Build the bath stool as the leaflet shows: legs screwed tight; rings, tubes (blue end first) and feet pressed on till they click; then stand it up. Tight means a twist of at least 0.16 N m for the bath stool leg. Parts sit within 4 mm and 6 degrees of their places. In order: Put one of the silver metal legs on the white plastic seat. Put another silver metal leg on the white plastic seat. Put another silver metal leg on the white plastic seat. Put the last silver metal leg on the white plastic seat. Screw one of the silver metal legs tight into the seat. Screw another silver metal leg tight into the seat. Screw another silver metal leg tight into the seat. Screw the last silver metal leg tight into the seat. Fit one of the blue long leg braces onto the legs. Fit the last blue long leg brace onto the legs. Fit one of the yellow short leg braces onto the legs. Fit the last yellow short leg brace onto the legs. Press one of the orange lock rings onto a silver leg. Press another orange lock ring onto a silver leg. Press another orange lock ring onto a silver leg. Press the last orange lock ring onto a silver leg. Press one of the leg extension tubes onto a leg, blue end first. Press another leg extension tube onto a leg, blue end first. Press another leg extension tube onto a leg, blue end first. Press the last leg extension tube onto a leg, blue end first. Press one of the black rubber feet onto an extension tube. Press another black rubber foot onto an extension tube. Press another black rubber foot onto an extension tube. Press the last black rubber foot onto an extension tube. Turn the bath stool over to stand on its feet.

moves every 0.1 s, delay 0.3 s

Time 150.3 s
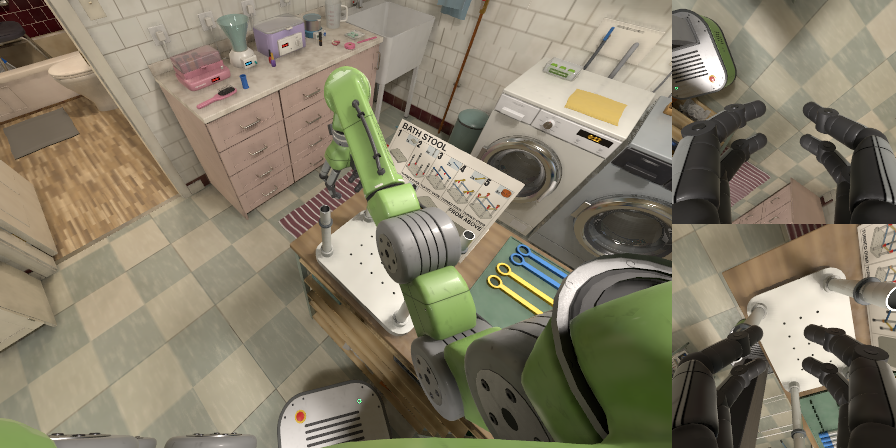C555 R496631374500600500588500548038t519473647i518527647m482526647r482473646e525588305 L351666222500600500400500497034t518525646i518475646m482475647r482525647e426620228 E483555

E448506
hold
hold
hold
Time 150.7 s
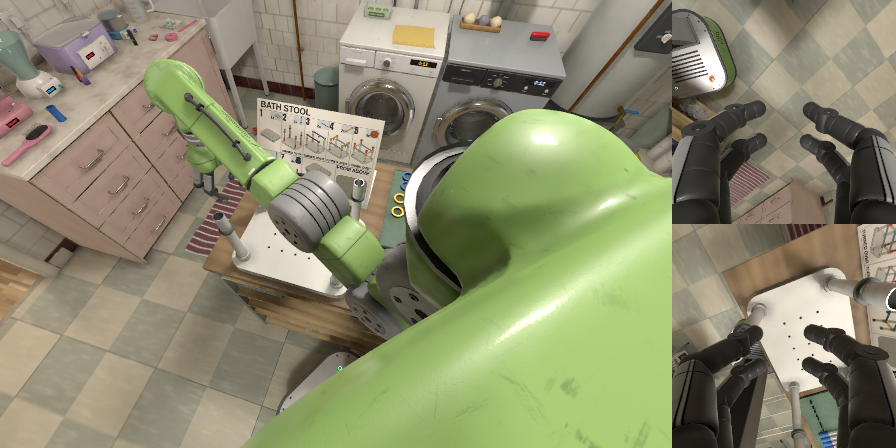C558 R430631357500600500555500583038t519473647i518527647m482526647r482473646e488587309 L373665155500600500413500451034t518525646i518475646m482475647r482525647e437619195 E456558

hold
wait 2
R516503508500499500500t500504500i500497500m500496500r500503500e507509503 Le500499500
R531506516499498501500t500505500i500495500m500495500r500505500e515515504 Le500498500
R537508519t500505500m500495500
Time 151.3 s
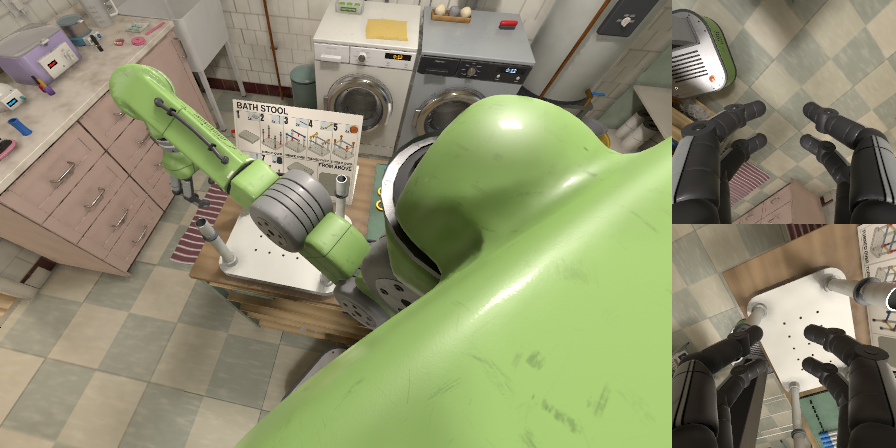C559 R424630353500600500551500586038t519473647i518527647m482526647r482473646e484586308 L377665149500600500415500447034t518525646i518475646m482475647r482525647e439619192 E453559

R538508520499499500500t500501500i500499500m500499500r500501500
R538509520499498500500t500506498i500491498m500491497r500509498
R539509521499498500500t500501500i500498500m500499500r500502500
R544510524500497501500t500505499i500494498m500493498r500506498
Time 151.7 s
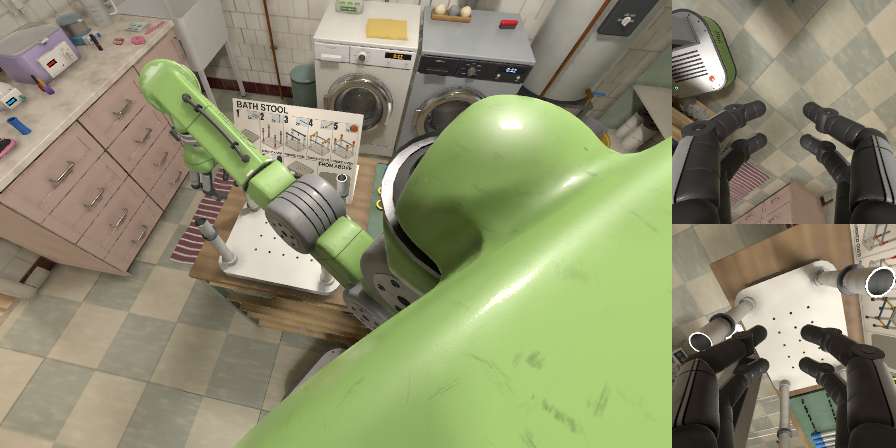C559 R434632359499600499550501587029t519478647i518523647m482522647r482477646e490590310 L377664149500600500415500447034t518525646i518475646m482475647r482525647e439618192 E453559

R551512527500497501500t500499501i500502501m500503501r500498501
R555513529500497501500
R555512529500497500500
R555513529501497500500
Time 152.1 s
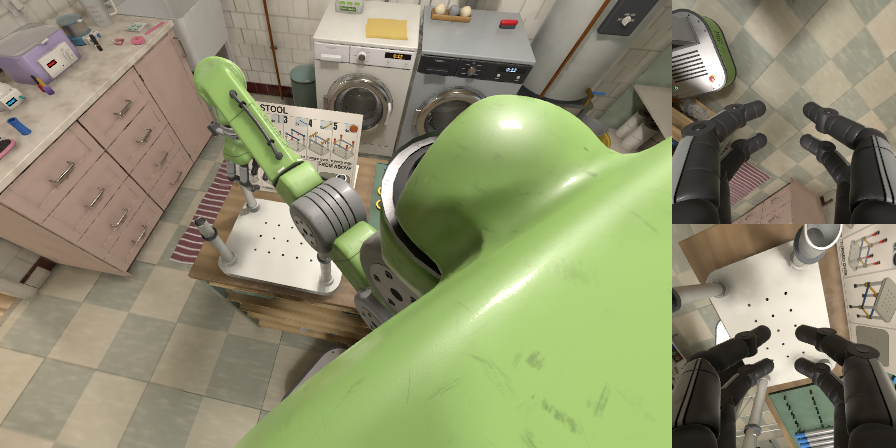C559 R451636368498600498546503589022t519481646i518519646m482518646r482481646e499594311 L377664149500600500415500447034t518525646i518475646m482475647r482525647e439618192 E453559

R554513528501497500500
R554513526501497500500
R555513525502496500500
R554514524503496500500
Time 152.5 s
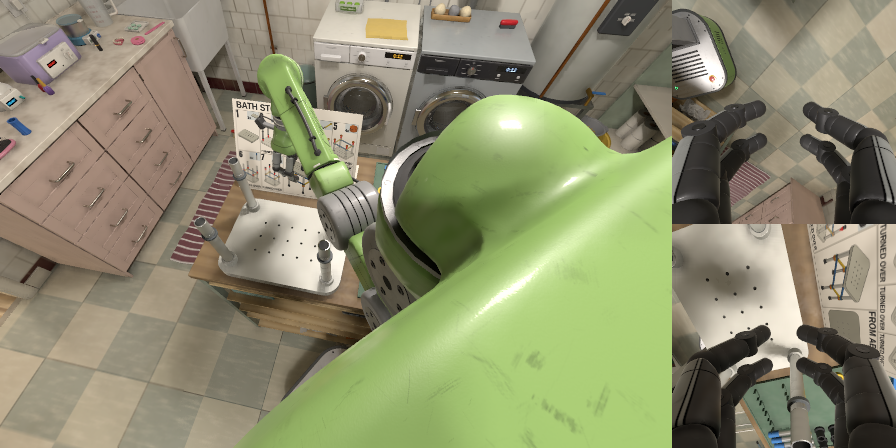C559 R477643383496600498542503591024t519480647i518520647m482520646r482480646e510600316 L377664149500600500415500447034t518525646i518475646m482475647r482525647e438618192 E453559

R552514521502497500500
R545512516502498500500
R539511512502498499500
R539512512502497499500
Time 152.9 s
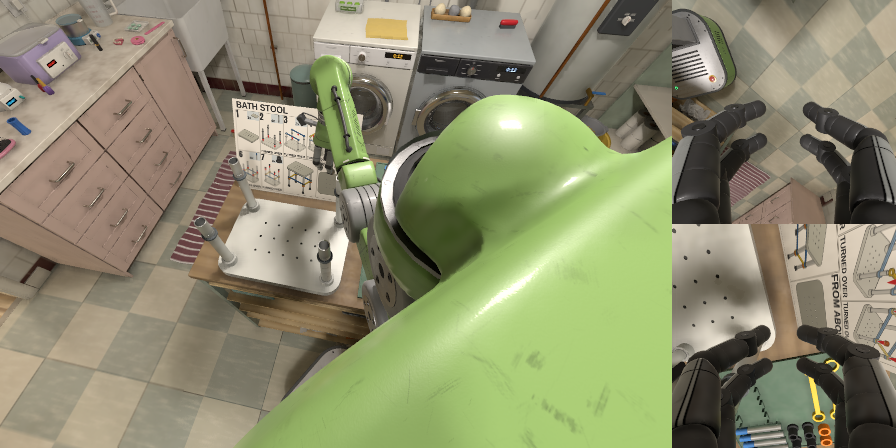C559 R498648392495600500537502593024t519480647i518520647m482520646r482480647e516603319 L377664149500600500415500447034t518525646i518475646m482475647r482525647e438618192 E453559

R544515514502496499500
R549519516503496499500
R552523517503496499500
R553525518503496498500
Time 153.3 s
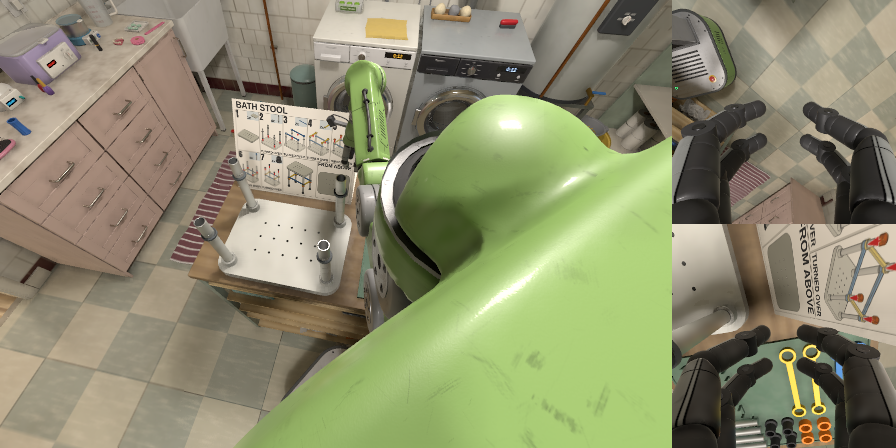C559 R519655400496600501533500595024t519480647i518520647m482520646r482480647e524608324 L377664149500600500415500447034t518525646i518475646m482475647r482525647e438618192 E453559

R550525518503496498500
R542521515503496498500
R535518512503497498500
R534518512502497497500
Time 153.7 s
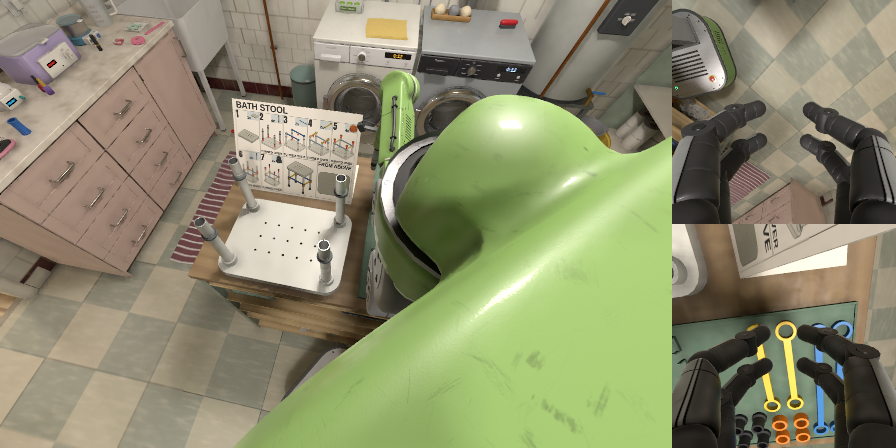C559 R539664407497600503527498596024t519480647i518520647m482520646r482480647e531610329 L377664149500600500415500447034t518525646i518475646m482475647r482525647e438618192 E453559

R534518512502497497500
R530516511502497498500
R524513509502498498500
R514507505
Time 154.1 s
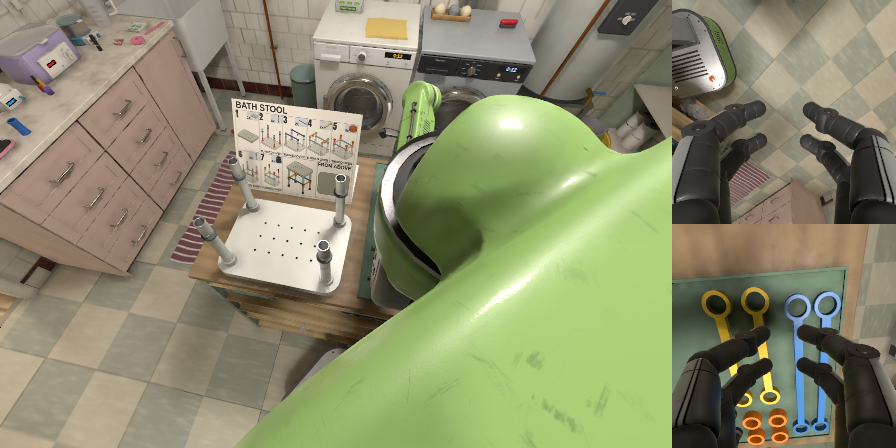C559 R558674414499600505522495598024t519480647i518520647m482520646r482480647e540610336 L377664149500600500415500447034t518525646i518475646m482475647r482525647e438618192 E453559

hold
hold
hold
hold
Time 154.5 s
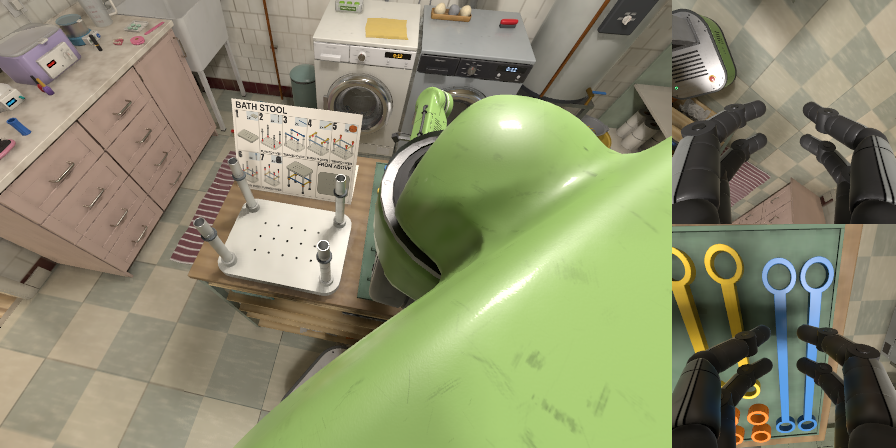C559 R566679417501600507519493598024t519480647i518520647m482520646r482480647e543609339 L376664149500600500415500447034t518525646i518475646m482475647r482525647e438618192 E453559

hold
R498499499
hold
hold
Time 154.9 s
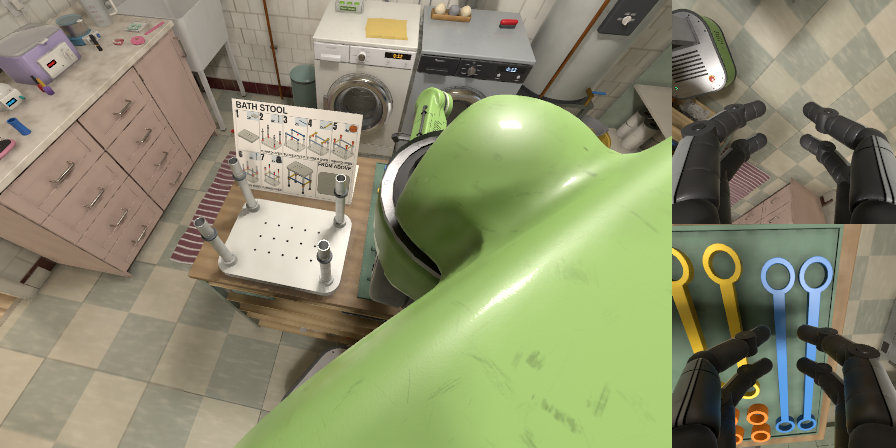C559 R566679417501600507519492598024t519480647i518520647m482520646r482480647e543609339 L377664149500600500415500447034t518525646i518475646m482475647r482525647e438618192 E453559

hold
R500512499500499500500
R501525499
R501529499501499500500
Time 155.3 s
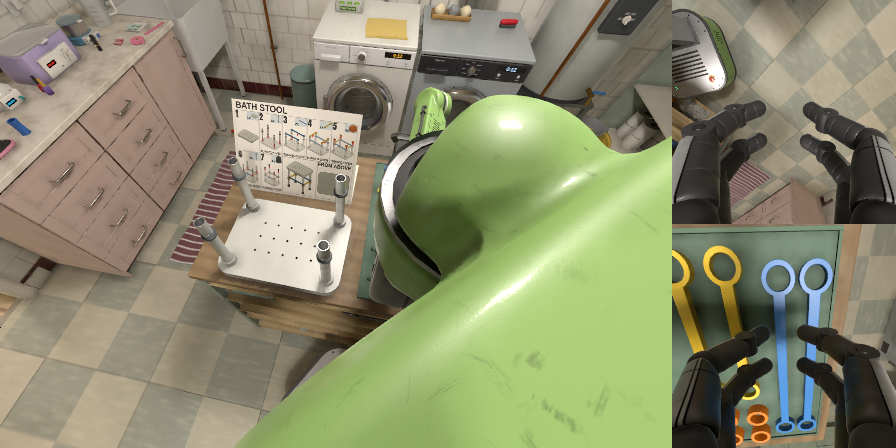C559 R565679417501600507519493598024t519480647i518520647m482520646r482480647e542609338 L377664149500600500415500447034t518525646i518475646m482475647r482525647e438618192 E453559

R501526499
R501524499
R501520499
R500511499
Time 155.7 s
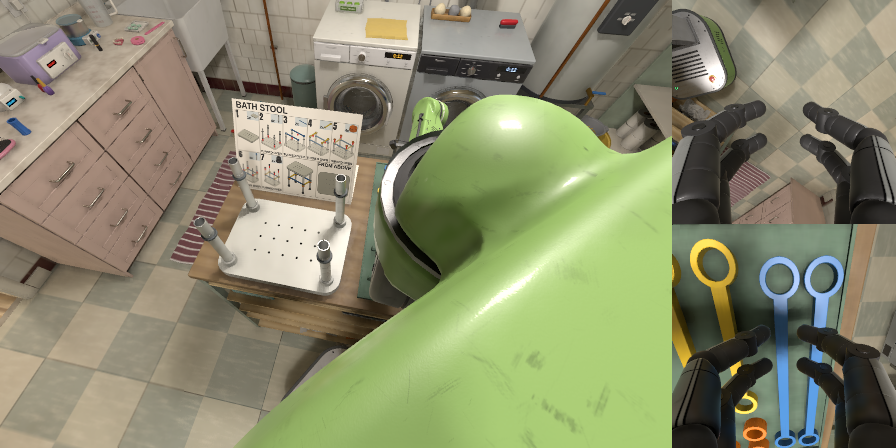C559 R566687417501600507518493598024t519480647i518520647m482520646r482480647e543611340 L377664149500600500415500447034t518525646i518475646m482475647r482525647e438618192 E453559

hold
hold
Rt500502500i500497500m500498500r500502500
Rt500504500i500495500m500492500r500504500
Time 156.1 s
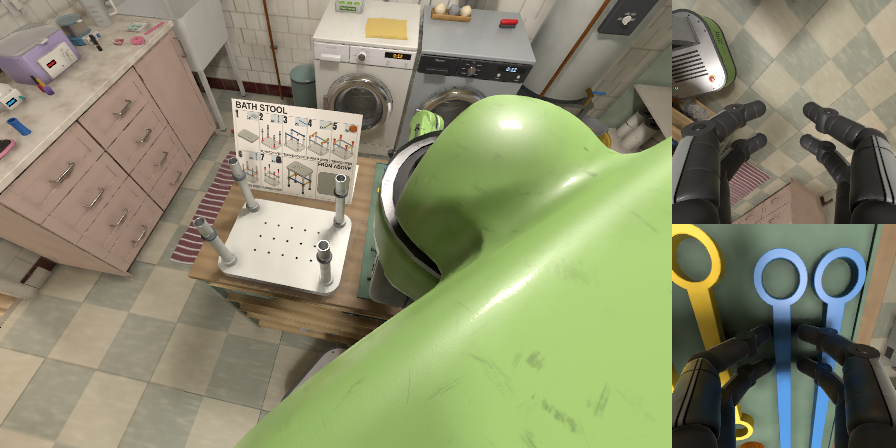C559 R566696417501600508518492598024t519481646i518520647m482520646r482480646e544611342 L377664149500600500415500447034t518525646i518475646m482475647r482525647e438618192 E453559

Rm500490500
R500501499t500504500i500495500m500496500r500504500
Rt500504500i500495500m500495500r500504500
Rt500499500i500495500m500501500r500504500
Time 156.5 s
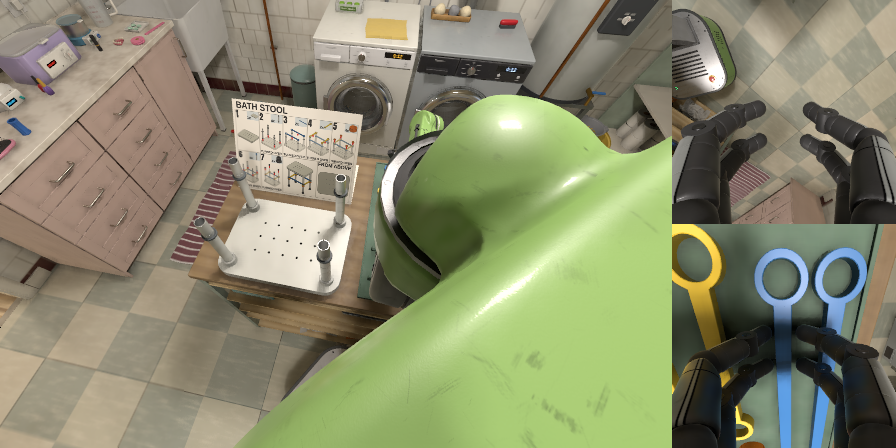C559 R566696417501600508518492598020t519482646i518518647m482519646r482482646e544611342 L377664149500600500415500447034t518525646i518475646m482475647r482525647e438618192 E453559

Rt500506498i500491496m500489496r500509497
Rt500518491i500474486m500472485r500525487
Rt500528484i500462474m500460473r500539475
Rt500529483i500461473m500460472r500540473
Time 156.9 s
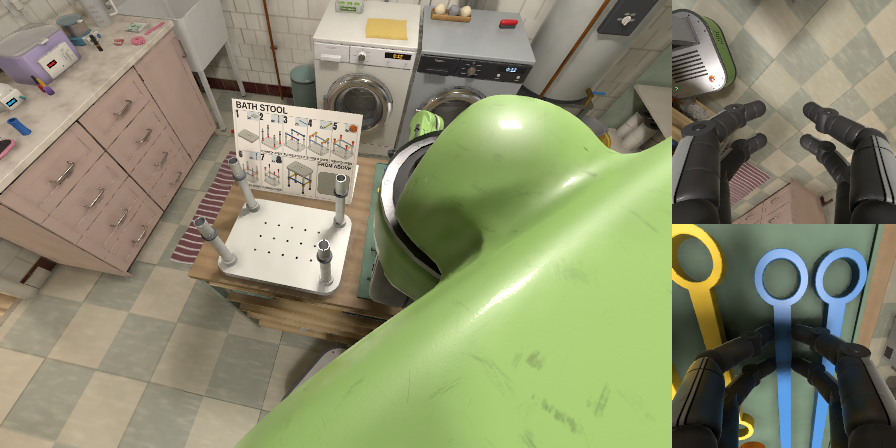C559 R566696417501600508518492598014t519484647i518514647m482514647r482484647e544611342 L377664149500600500415500447034t518525646i518475646m482475647r482525647e438618192 E453559

Rt500530482i500460472m500459471r500541472
hold
hold
R500483499
R499467498
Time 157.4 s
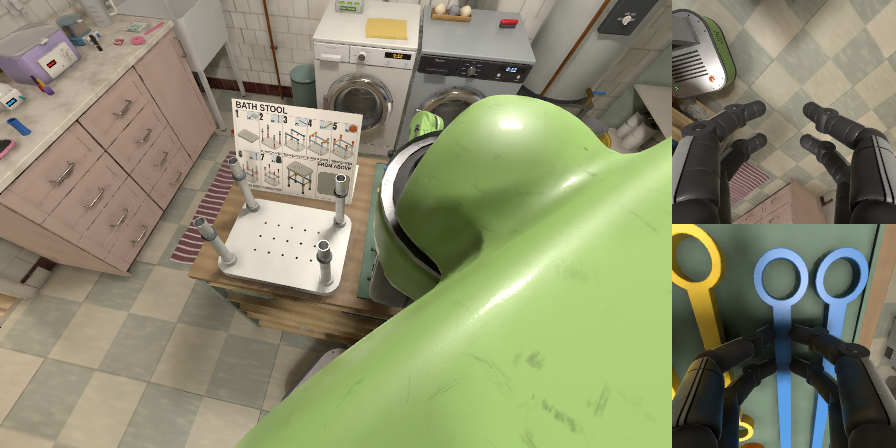C559 R566696417501600508518492598009t519487645i518512645m482512645r482487645e543611341 L377664149500600500415500447034t518525646i518475646m482475647r482525647e438618192 E453559

R496460496500500500500
R491462491499500501500
R484462487499501501500
R477462482498501501500
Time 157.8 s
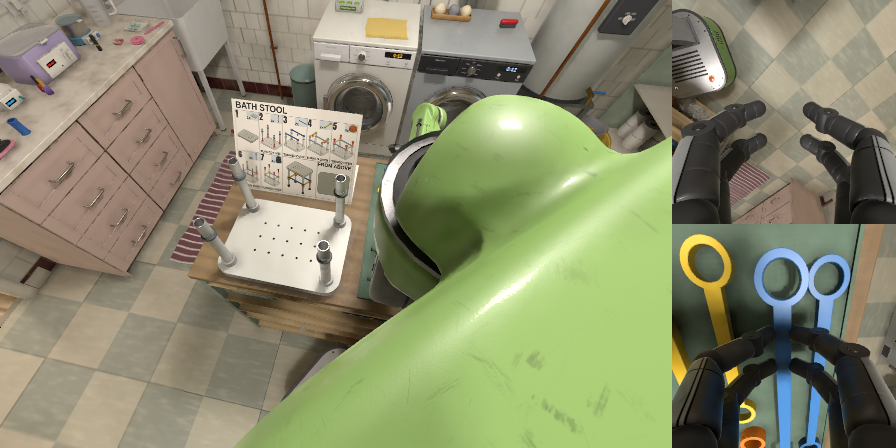C559 R565687416501600508518492598009t519487645i518512645m482512645r482486645e543612339 L377664149500600499415500447034t518525646i518475646m482475647r482525647e438618192 E453559

R468460477498501502500
R461459473498501502500
R456461473497501501500
R453464475497501501500e481493484
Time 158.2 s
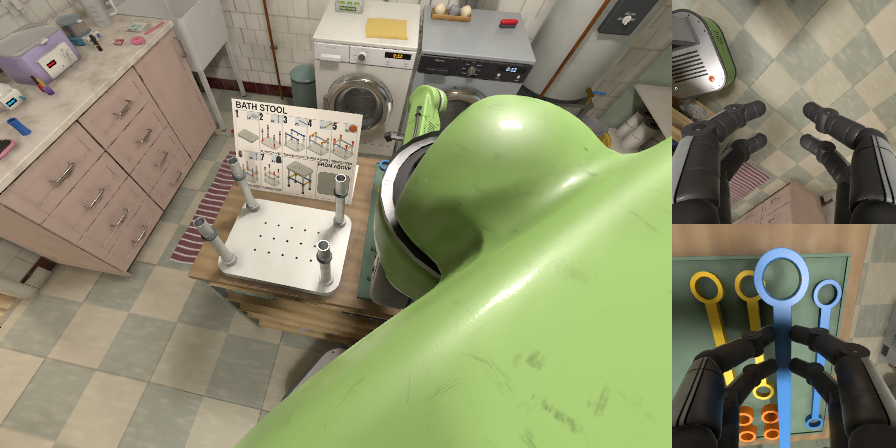C559 R557671410500600507519493598009t519487645i518512645m482512645r482486645e539612332 L377664149500600499415500447034t518525646i518475646m482475647r482525647e438618192 E453559

R449468478
R446471482497501501500
R445473485
R443473486498500500500
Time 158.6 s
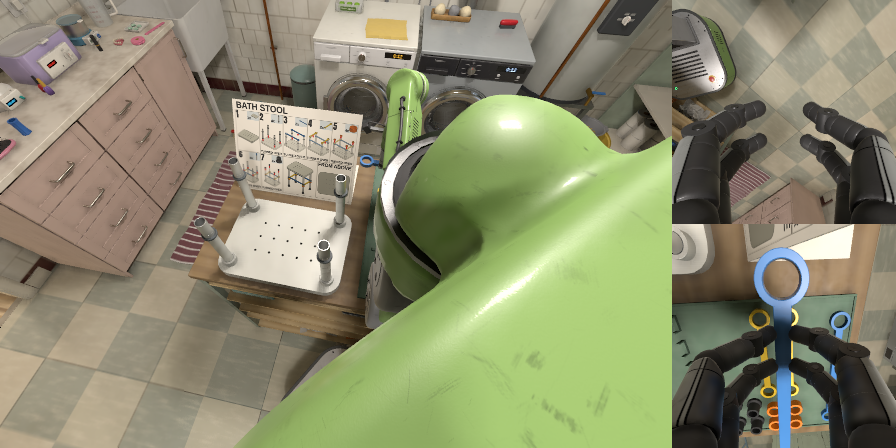C559 R537656400498600506521495598009t519487645i518512645m482512645r482486645e531611323 L377665149500600500415500447034t518525646i518475646m482475647r482525647e438618192 E453559

R442473487
R442474488
R442474488499500500500
R442475488e477484504
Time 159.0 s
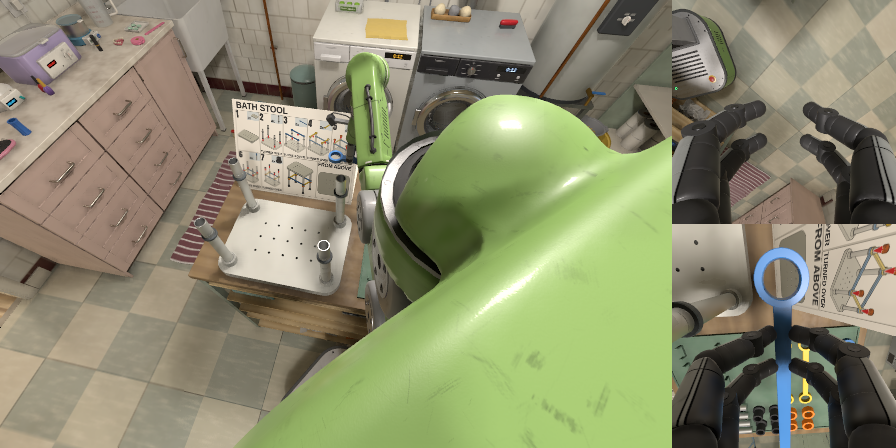C559 R513645393498600504521496598009t519487645i518512645m482512645r482486645e522604318 L377665149500600499415500447034t518525646i518475646m482475647r482525647e438618192 E453559

R442476489e475487507
R442476490500500499500
R441477489
R442480489501499500500
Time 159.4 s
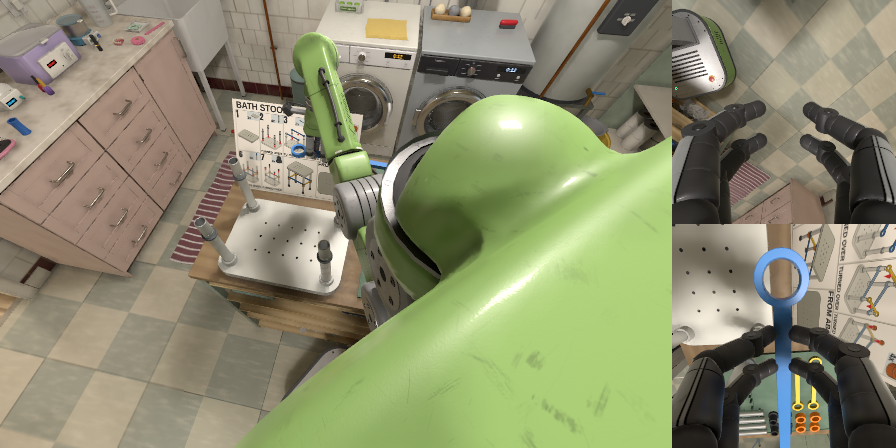C559 R484632388499600503521497598009t519487645i518512645m482512645r482486645e510595318 L377664149500600500415500447034t518525646i518475646m482475647r482525647e438618192 E453559

R445485489502499500500
R450490490502499500500
R462501493502500500500
R475511495502500500500
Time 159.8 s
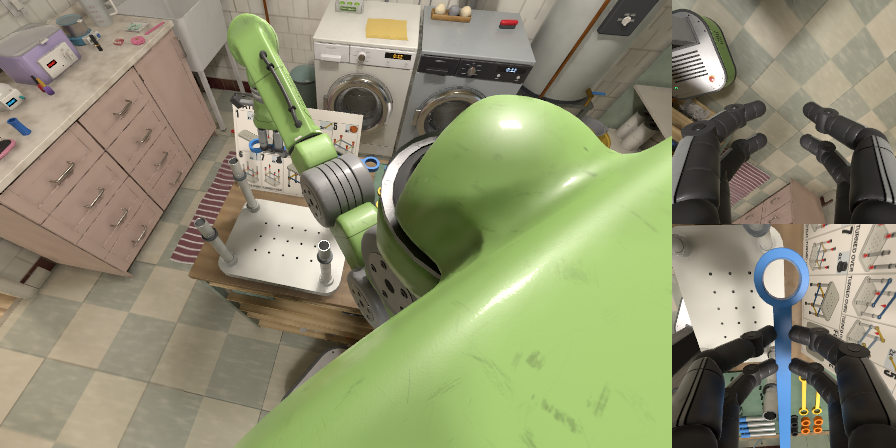C559 R459625384501600504521496598009t519487645i518512645m482512645r482486645e498587320 L377665149500600500415500447034t518525646i518475646m482475647r482525647e439618192 E453559

R488519497
R497521499
R502514500
R503504500
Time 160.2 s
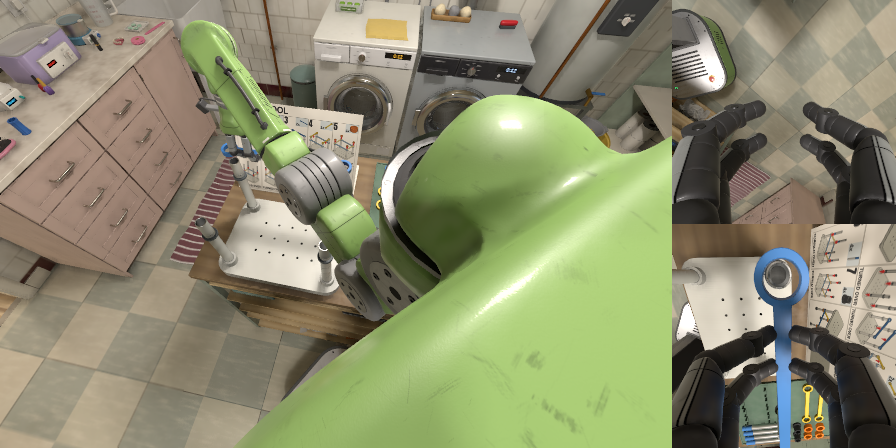C559 R446627382502600506520493598009t519487645i518512645m482512645r482486645e492586320 L377665149500600500415500447034t518525646i518475646m482475647r482525647e439618192 E453559

hold
hold
hold
hold
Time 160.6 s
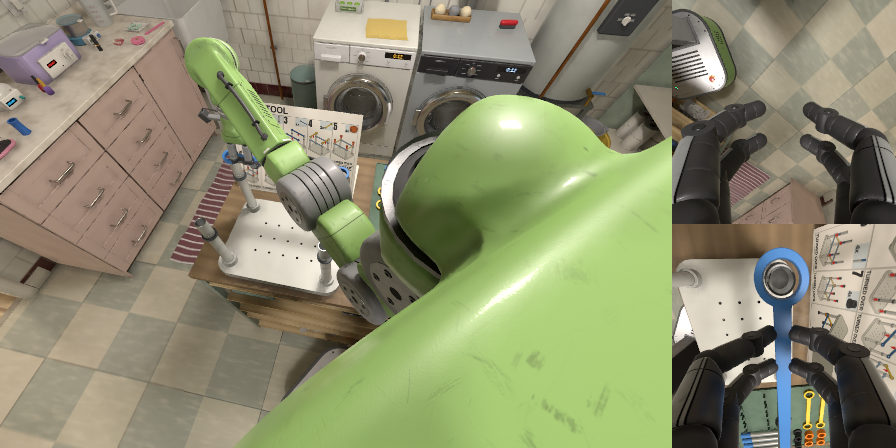C559 R446632382501600507520493598009t519487645i518512645m482512645r482486645e491590319 L377665149500600500415500447034t518525646i518475646m482475647r482525647e439618192 E453559

R502500500
R503500500
hold
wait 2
R501502500
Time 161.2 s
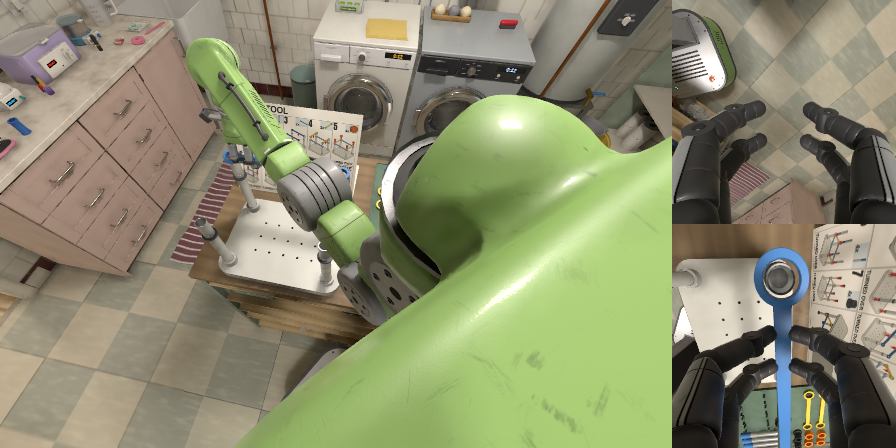C559 R446632382501600507520493598009t519487645i518512645m482512645r482486645e492591319 L377665149500600500415500447034t518525646i518475646m482475647r482525647e439618192 E453559

R501505500
R501505500499499499500
R502503499
R502504499500500500500
R501506499
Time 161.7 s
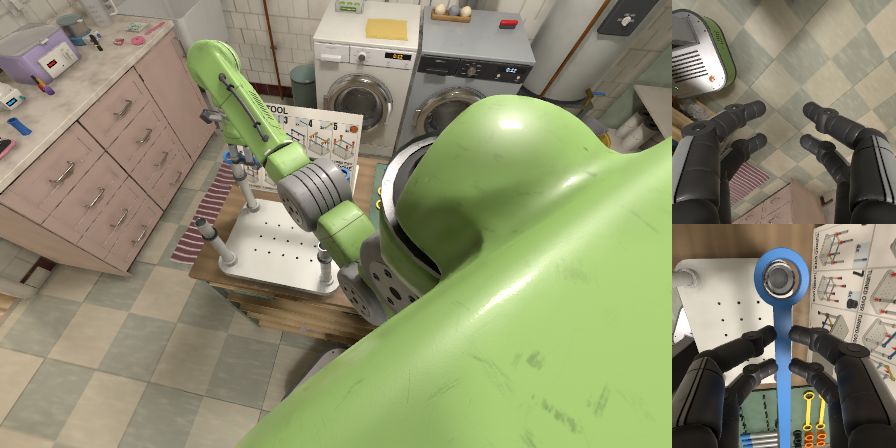C559 R446634382501600507520493598009t519487645i518512645m482512645r482486645e492591319 L377665149500600500415500447034t518525646i518475646m482475647r482525647e439618192 E453559

R501507500
R501506500
hold
hold
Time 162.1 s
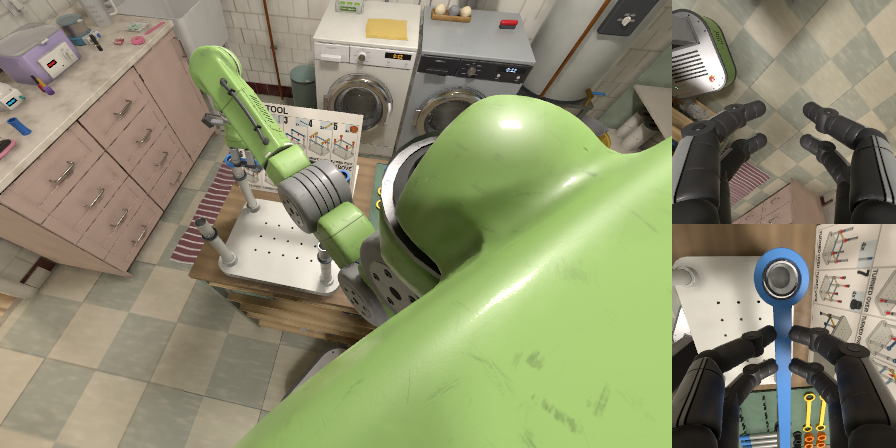C559 R446636382502600506520494598009t519487645i518512645m482512645r482486645e492593319 L377665149500600500415500447034t518525646i518475646m482475647r482525647e439618192 E453559

Rt499528483
hold
R502501499
R502511499
R501520500
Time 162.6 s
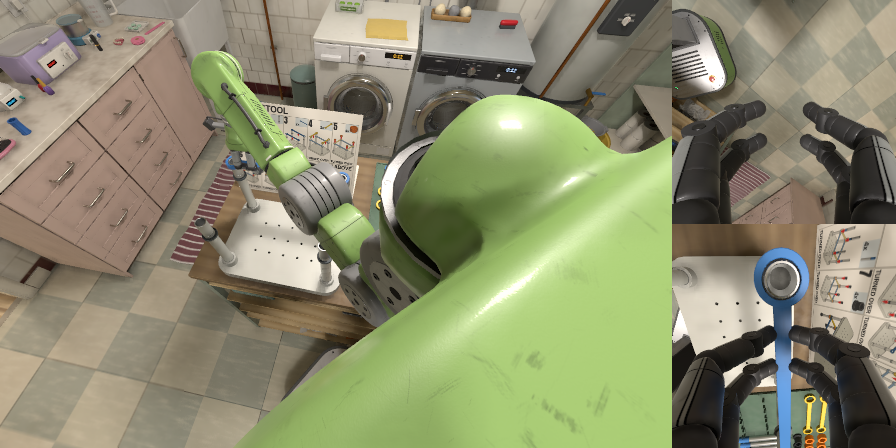C559 R446638382502600506520494598009t519487645i518512645m482512645r482486645e492594319 L377665149500600500415500447034t518525646i518475646m482475647r482525647e439618192 E453559

R501524500
R501521500
R502513500
hold
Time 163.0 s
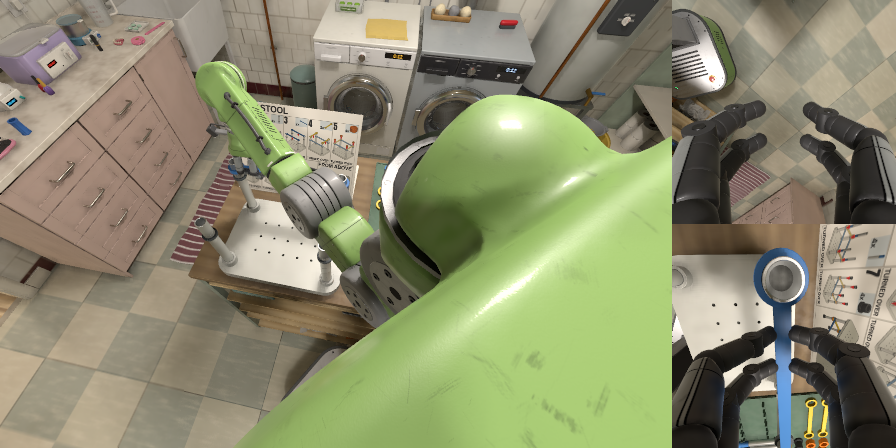C559 R446644382502600506520494598009t518487645i518512645m482512645r482487645e492596319 L377665149500600500415500447034t518525646i518475646m482475647r482525647e439618192 E453559

hold
R501499499
Rt500522489i500468481m500467480r500533481
Rt500508497i500488495m500488495r500512495
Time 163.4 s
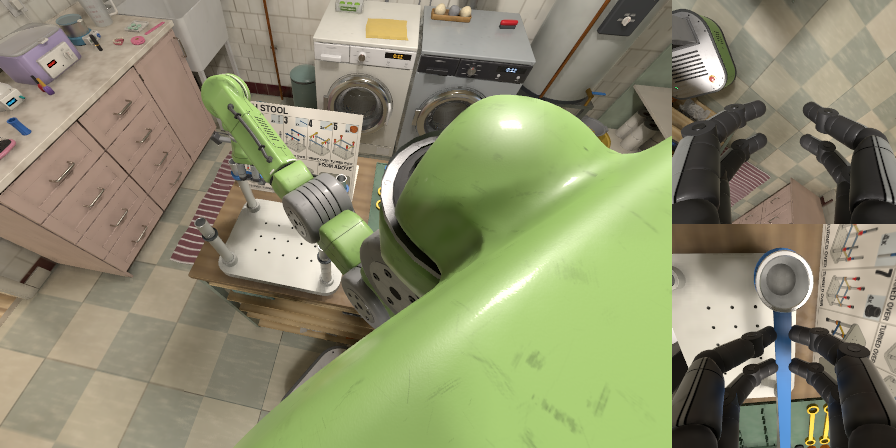C559 R446649382502600506520494598009t518487645i518512645m482512645r482486645e493600319 L377665149500600500415500447034t518525646i518475646m482475647r482525647e439618192 E453559

Rt500499500i500500501m500500501r500499500
Rt500499500i500501500m500501500
Rt500499500i500501500m500501500r500499500
Rt500499499i500501499m500501499r500499499
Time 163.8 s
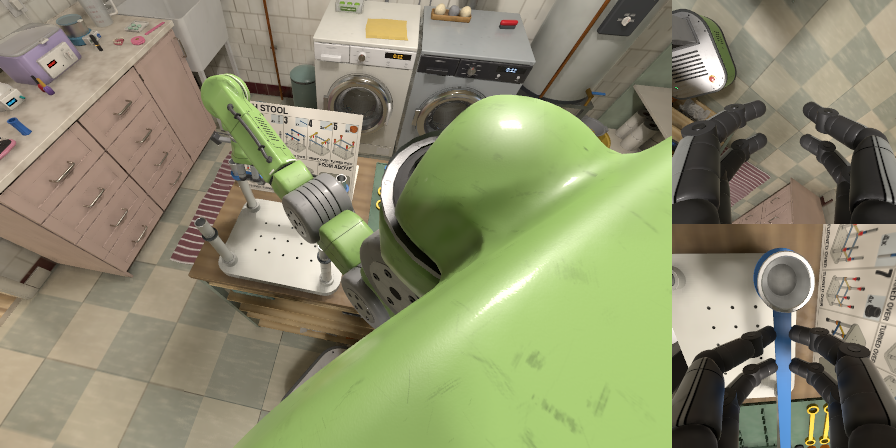C559 R446649382502600506520494598010t518486645i518513646m482512646r482486646e493600319 L377665149500600500415500447034t518525646i518475646m482475647r482525647e439618192 E453559

Rm500501499
Ri500501499
R502497499
R501484499e499496502
R501470500i500501500m500501500r500499500
R502462501500500501500t500499501i500503501m500504501r500498501
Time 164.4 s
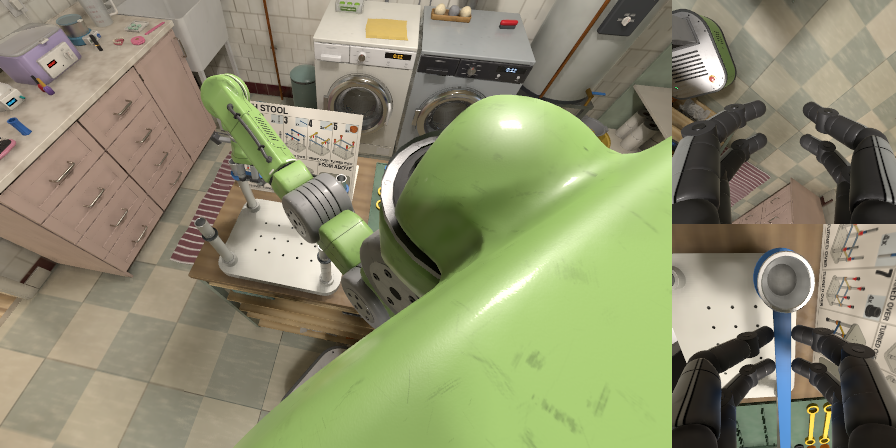C559 R446649382502600506520494598016t518483645i518515645m482515645r482483645e492600319 L377665149500600500415500447034t518525646i518475646m482475647r482525647e439618192 E453559

R504460503500499501500t500498501i500504501m500505501
R508465507501498502500t500497501i500504501r500498501
R514470512503497503500t500498501r500498501
R523472520505496504500t500498501
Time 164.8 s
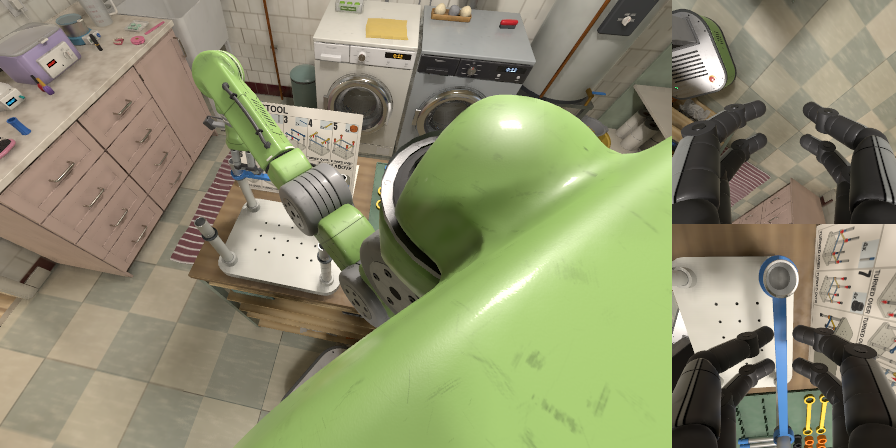C559 R447636382501600506519494598018t518483645i518517646m482517646r482482645e492594319 L377664149500600500415500447034t518525646i518475646m482475647r482525647e439618192 E453559

R530470528506495505500
R535470533507494504500
R537470536508494504500e515498517 Le500499500
R538472537509494503500
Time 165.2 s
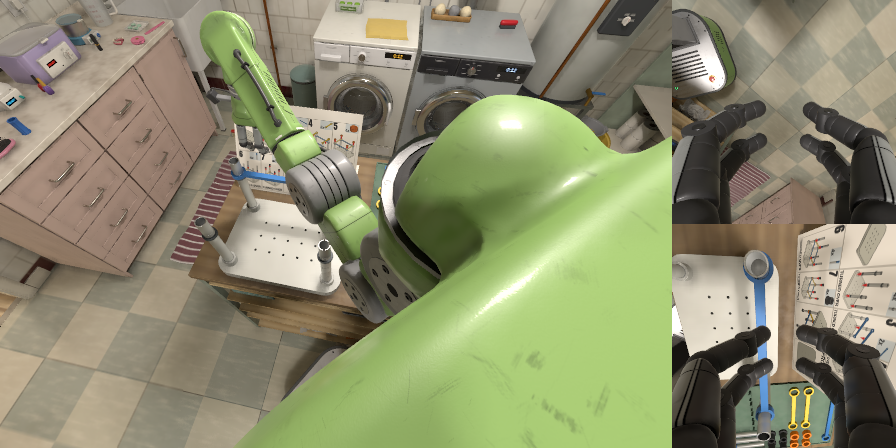C559 R454622389495599512515489598023t518480646i518520646m482520646r482480646e495588321 L377664149500600500415500447034t518525646i518475646m482475647r482525647e439618192 E453559

R538473537509494502500
R538473537510495501500m500501500
R538473536511495500500
R538473536511495500500
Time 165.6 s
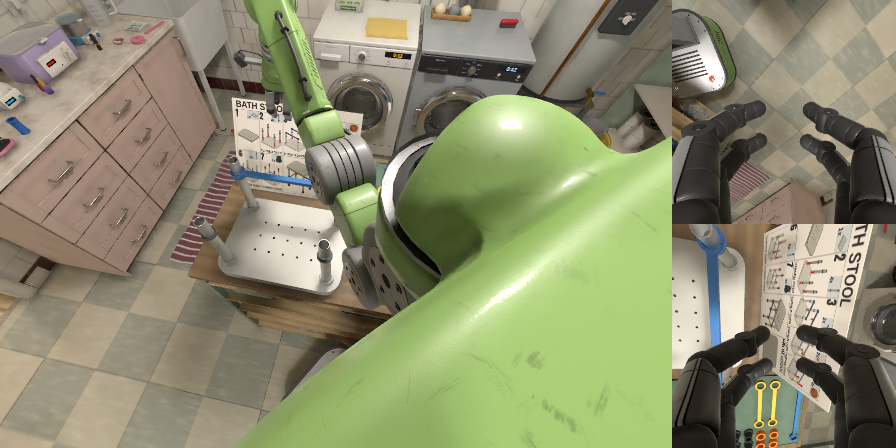C559 R471607407488596524505476597024t518480646i518520646m482520646r482480647e504585330 L377664149500600500415500447034t518525646i518475646m482475647r482525647e438617192 E453559

R539473536511495499500
R539473535512495497500
R538473535512496497500
R537474534511496496500
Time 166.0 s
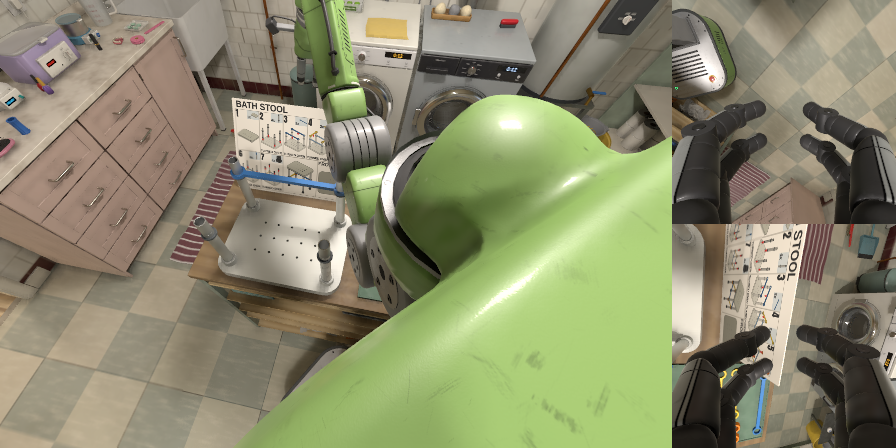C559 R485597422486592536499464593024t518480646i518520646m482521646r482480647e509582336 L377664149500600500415500447034t518525646i518475646m482475647r482525647e439617192 E453559

R535476531511497496500
R528480524509498496500
R520485517507498497500
R510492509504499498500
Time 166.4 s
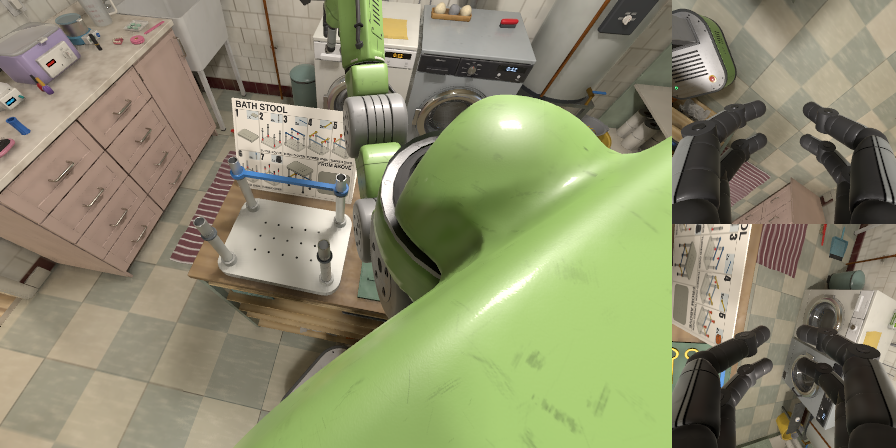C559 R502586438488586549490450586024t518480646i518520646m482521646r482480647e516577344 L377664149500600500415500447034t518525646i518475646m482475647r482525647e438617192 E453559

R504498502502500499500
Re499507503 Le500499500
R499499498
hold
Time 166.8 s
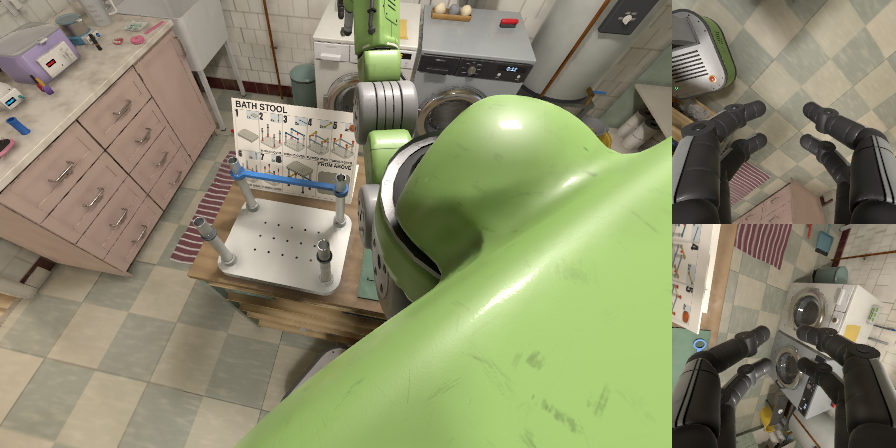C559 R509580445490583555486444582024t518480646i518520646m482521646r482480647e520574348 L377664149500600500415500447034t518525646i518475646m482475647r482525647e438617192 E453559

hold
R501503499 L501503499
R501509499e500510500 L501510499e500511500
R501516498e500517500 L500516499e499519500
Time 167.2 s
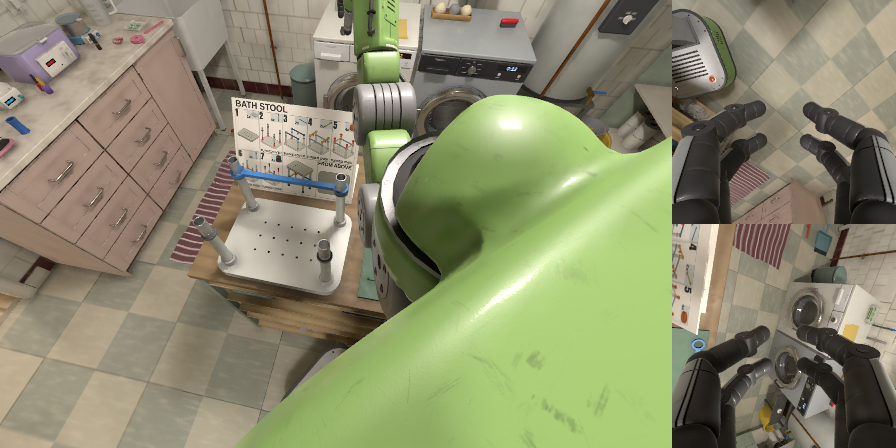C559 R509580445490582556486443581024t518480646i518520646m482521646r482480647e520575349 L377663149500600500415500447034t518525646i518475646m482475647r482525647e438616192 E453559

R500521498e500523501 L500522499e499524499
R500524499e499526501 L500525499e499526500
R500529499e500528500 L500530499e500527500
R501528499e500528499 L500529499e500526500
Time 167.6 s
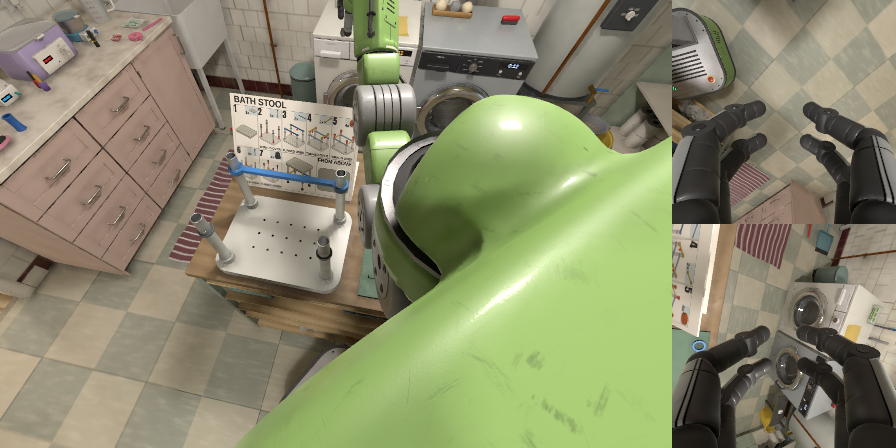C559 R509581445490582556486443581024t518480646i518520646m482521646r482480647e519576349 L377664149500600500415500447034t518525646i518475646m482475647r482525647e438617192 E453559

R501523498e500524500 L501524499e500524500
R501522498e500522500 L501522499e500523500
R501520499e500521500 L501521499e500522500
R501520499e500521501 L500521499e499521500
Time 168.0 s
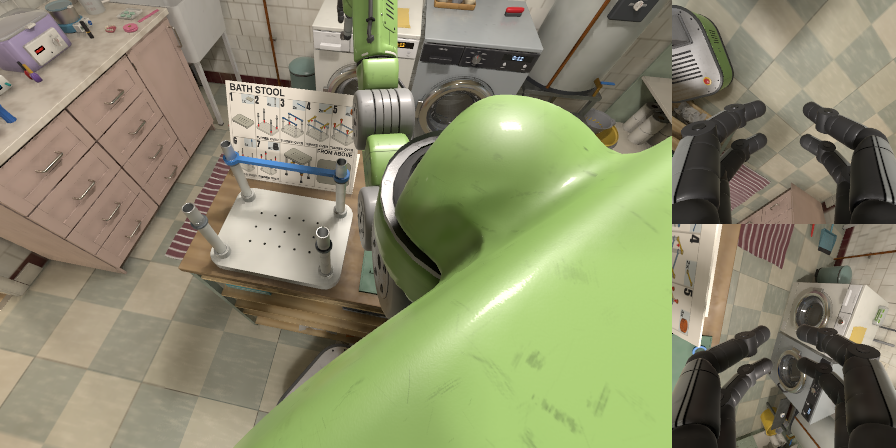C559 R509583445490582556486443581024t518480646i518520646m482521646r482480647e520577349 L377666149500600500415500447034t518525646i518475646m482475647r482525647e438617192 E453559

R500521499e499522500 L500522499e500521500
R500521499e499522500 L500522499e500521500
R500518499e499520500 L500520499e500521500
R501516498e500518501 L500517499e499519500
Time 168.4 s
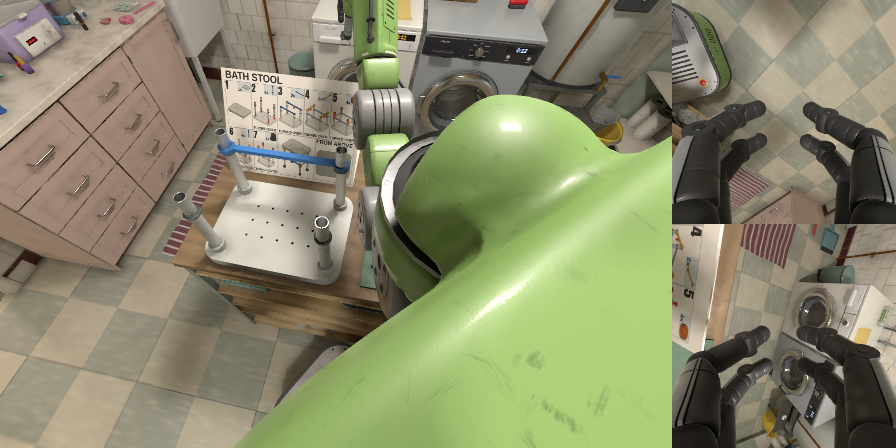C559 R509583445490582556486443581024t518480646i518520646m482521646r482480647e520577349 L377666149500600500415500447034t518525646i518475646m482475647r482525647e438617192 E453559

R501512498e500514501 L501512499e499516500
R501505499 L501506499
hold
hold
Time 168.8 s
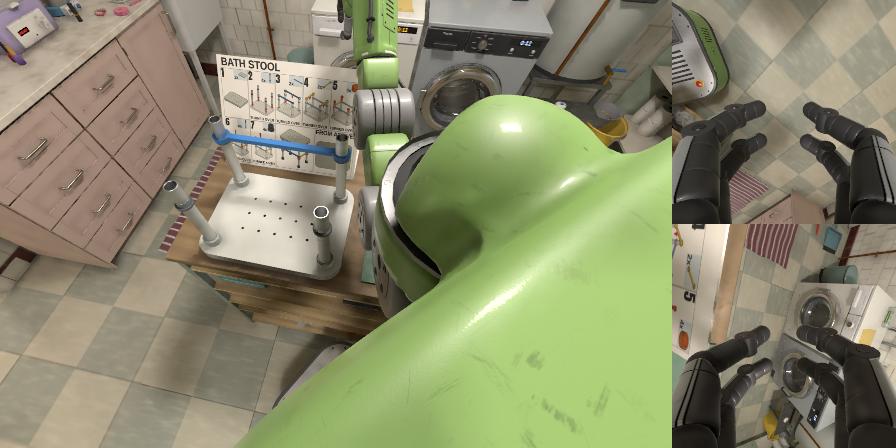C559 R509582445490582556486443581024t518480646i518520646m482521646r482480647e520577349 L377665149500600500415500447034t518525646i518475646m482475647r482525647e438617192 E453559

hold
hold
R514506498498502500500
R530514497495504499500
R543521496492505499500
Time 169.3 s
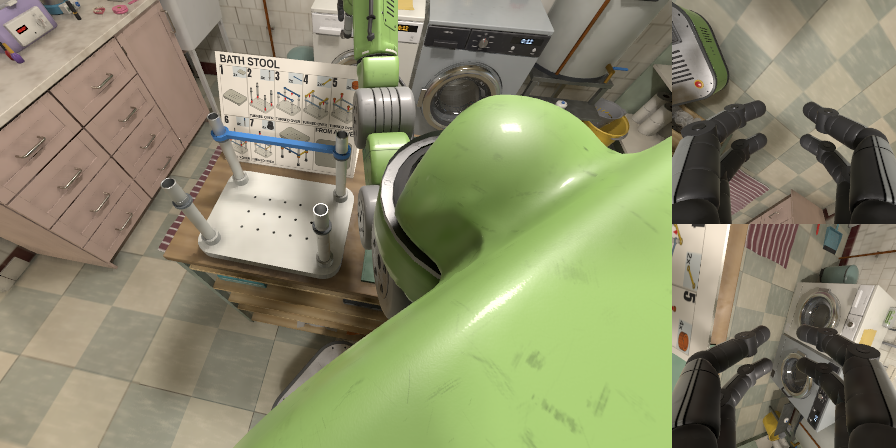C559 R509582445490582556486443581024t518480646i518520646m482521646r482480647e520577349 L377665148500600500415500447034t518525646i518475646m482475647r482525647e438618192 E453559

R549527495491506499500
R550534493490507499500
R547540491489508499500
R542543488489508499500
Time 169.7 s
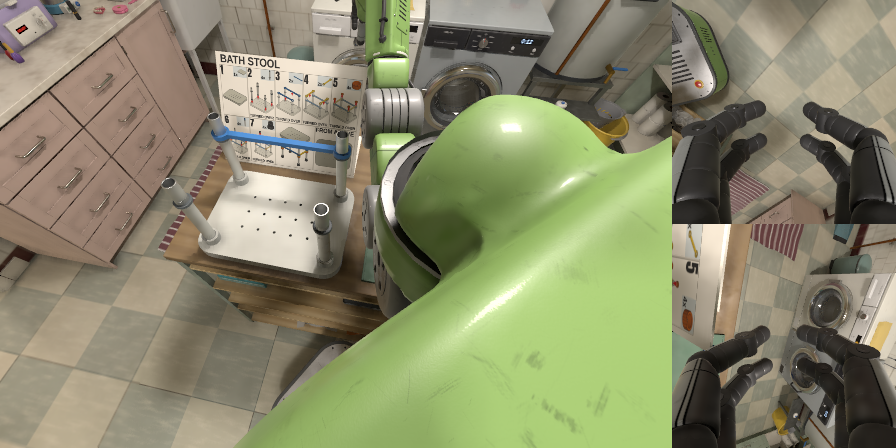C559 R520587444493586550490449586024t518480646i518520646m482521646r482480647e525578349 L377665149500600500415500447034t518525646i518475646m482475647r482525647e438618192 E453559

R539546487490507499500
R537548486490507500500e515517500
R536548485489508500500e515515500
R534546486489507500500e514511500
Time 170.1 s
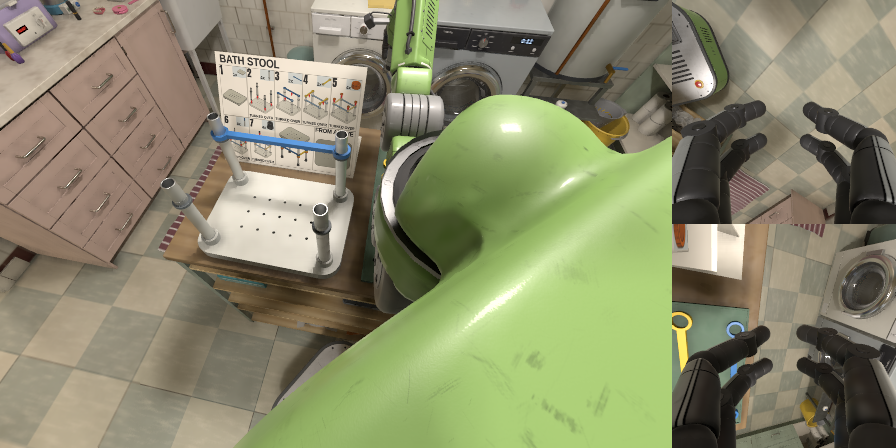C559 R540605440499593536499464593024t518480646i518520646m482521646r482480647e533581349 L377665148500600500415500447034t518525646i518475646m482475647r482525647e438618192 E453559

R531542487490506500500e514508501
R526535488492506500500
R520527490494505500500
R517523491495503501500
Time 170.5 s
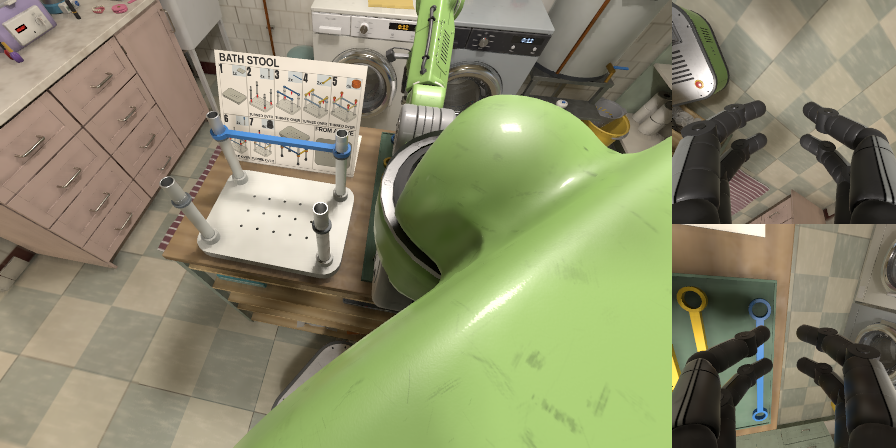C559 R556625434502598520509479597024t518480646i518520646m482521646r482480647e540586349 L377664149500600500415500447034t518525646i518475646m482475647r482525647e438618192 E453559

R514519493496503501500
R509510495 L500500499
hold
R500499499
